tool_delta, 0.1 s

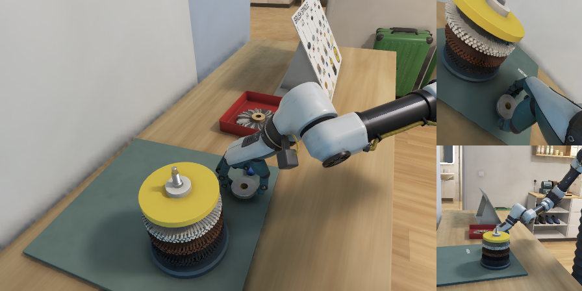R 27 438 409, 0 100 1, -96 0 29, 54, tips 15 10 124, 23 79 126, 6 79 125, -10 40 66, -21 39 60. Base. Camera 1250, -4 62 78, 100 6 0

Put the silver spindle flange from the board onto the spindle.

R500500500500500500498t500499500i500495500m500502500r500500500l500500500 B500500500
